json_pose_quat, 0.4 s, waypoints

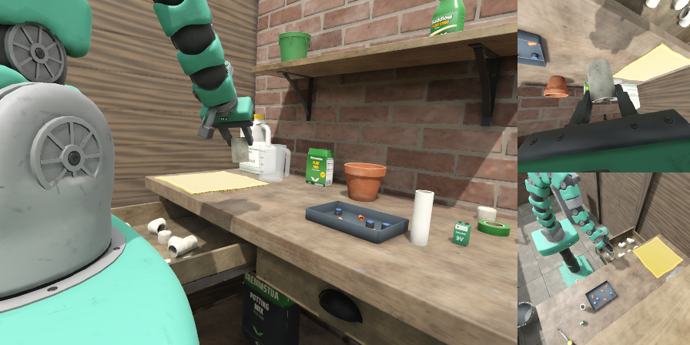R 490 299 351, 66 38 -65, -57 81 -10, 40. Camera 38 -310 398, 64 75 -16, 77 -64 4
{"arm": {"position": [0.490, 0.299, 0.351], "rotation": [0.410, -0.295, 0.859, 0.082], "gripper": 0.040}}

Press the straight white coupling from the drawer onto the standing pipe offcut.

{"arm": {"position": [0.579, 0.169, 0.354], "rotation": [0.418, -0.214, 0.883, -0.002], "gripper": 0.030}}
